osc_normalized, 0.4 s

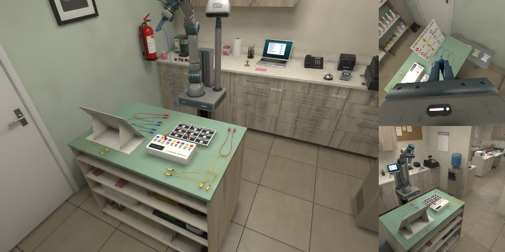R 400 -67 690, 39 -51 -77, -79 -61 0, 11. Base. Camera 1626 830 996, -70 -41 -58, -47 88 -6

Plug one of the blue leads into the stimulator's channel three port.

[0.000, 0.000, 0.000, 0.000, 0.000, 0.000, 1.00, 0.000, 0.000, 0.000]
